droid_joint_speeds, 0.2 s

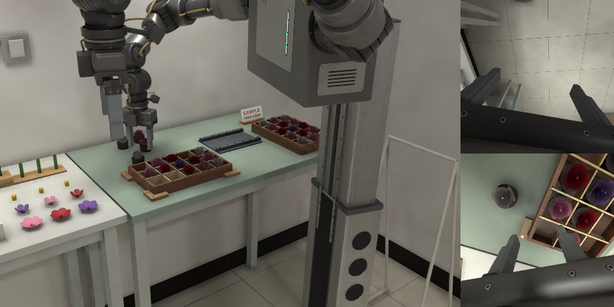R joints 70 59 -101 106 -66 -17 82, 409 -406 106, 0 0 -100, -79 62 0, 58. L joints 129 30 -128 93 -72 32 146, 555 303 453, 0 0 -100, 0 100 0, 110. Torso joints 934. Base. Camera 628 1109 738, -30 -86 -40, -95 33 1

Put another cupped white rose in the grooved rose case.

[-0.08, 0.28, 0.08, -0.52, 0.16, 0.30, -0.31, 0.47, 0.00, 0.01, 0.00, 0.01, 0.00, 0.00, 0.00, 0.00, 0.000, 0.000, 0.000, 0.00]
